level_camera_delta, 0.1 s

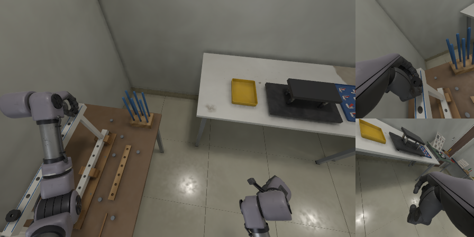R 366 718 76, 0 100 0, 85 0 52, 17, tips 15 24 109, 23 69 110, 5 44 74, -11 40 66, -27 37 60. L -445 562 365, 0 100 1, 15 1 -99, 25, tips 15 -26 124, 22 -66 126, 5 -66 125, -12 -42 56, -28 -40 51. Base. Head -6 60. Camera 923, 0 87 50, 100 0 0

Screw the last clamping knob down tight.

R500500500500500500501t500500500i500499500m500500500r500500500l500500500 L499500499500555499486t503471489i499517494m500515494r500501501l500500501 B500500500
